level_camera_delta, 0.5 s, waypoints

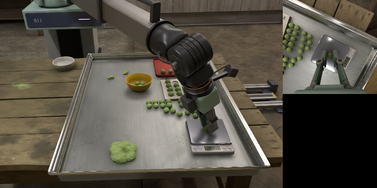R 168 450 568, 31 93 17, 48 0 -88, 17. Camera 494, -1 53 85, 100 2 0

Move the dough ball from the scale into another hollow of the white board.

R486475567500492500498
